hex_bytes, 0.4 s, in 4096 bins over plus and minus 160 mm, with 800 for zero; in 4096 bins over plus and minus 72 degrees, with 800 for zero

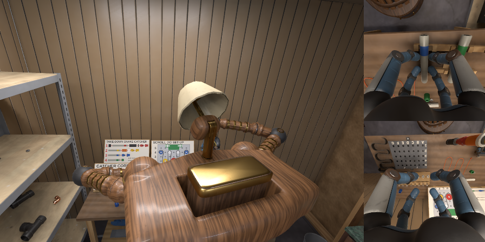R 245 729 1064, 0 100 0, -76 0 65, 50, tips 0 -35 179, 35 0 179, 0 35 179, -34 0 179. L -174 1095 950, 0 100 0, -66 0 -75, 38, tips 0 29 178, 29 0 179, 0 -29 179, -27 1 178. Base. Camera 1127, 2 39 92, 100 -5 0

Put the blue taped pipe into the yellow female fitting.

7FF805802800800800BD88008008008008008008008008008008008007FD801802800800800CDB8007DF8007AD7FD7E880185B7EE8628067ED800800800
